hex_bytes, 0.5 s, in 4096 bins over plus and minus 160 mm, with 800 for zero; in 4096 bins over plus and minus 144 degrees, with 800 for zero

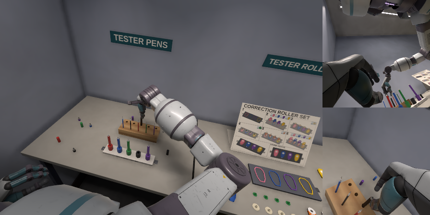R -68 614 745, -2 100 7, -22 -8 97, 13, tips 21 34 153, 23 82 155, 9 55 93. L -418 632 324, 74 26 62, -20 96 -17, 30, tips 22 -33 154, 30 -83 155, 6 -84 154. Base. Camera 1598, 5 60 80, 100 -8 0

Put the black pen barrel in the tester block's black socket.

7FA7DD95E800800800E34800800800800800800800800800800800800800800800BFD800800800800800800800800800800800800
